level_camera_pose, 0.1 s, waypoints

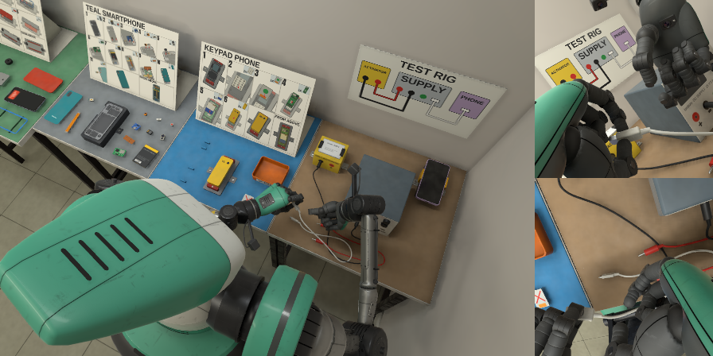R 90 1036 395, -89 45 3, 45 86 23, 10, tips 18 29 106, 18 65 108, 6 44 75, -10 40 66, -21 39 60. L 51 1055 438, 62 74 26, -65 67 -35, 0, tips 17 -36 106, 21 -55 108, 6 -45 63, -10 -43 56, -22 -42 51. Base. Camera 1988, -3 89 45, 100 4 0
R522759349411545503545586523010t500500500i500500500m500500500r500500500l500500500 L513764360562574526435567465000t500500500i500500500m500500500r500500500l500500500 B500500500

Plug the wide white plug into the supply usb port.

R520760350410544503544587523010r500501500 L513764360562574526435567465001t502490495i500511493m500501501l501501501
